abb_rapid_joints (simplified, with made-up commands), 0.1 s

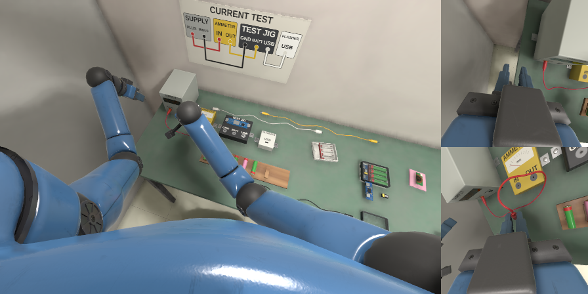R joints -45 28 86 -9 -85 72, 538 196 137, 44 23 -87, -37 -83 -41, 11. L joints 29 32 81 18 -90 -37, 649 450 143, 47 -10 -88, -20 -98 0, 24. Torso joints 695. Base. Camera 95 8 782, 47 6 -88, 12 -99 0
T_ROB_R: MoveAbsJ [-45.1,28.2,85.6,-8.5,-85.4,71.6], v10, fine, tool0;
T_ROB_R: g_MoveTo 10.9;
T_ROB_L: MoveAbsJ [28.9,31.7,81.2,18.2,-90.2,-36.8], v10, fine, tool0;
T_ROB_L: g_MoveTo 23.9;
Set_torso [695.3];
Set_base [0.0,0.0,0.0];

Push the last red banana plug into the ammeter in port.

T_ROB_R: MoveAbsJ [-45.2,28.8,84.3,-12.1,-83.7,63.4], v150, fine, tool0;
T_ROB_R: g_MoveTo 0.0;
Set_base [-0.1,0.0,0.0];
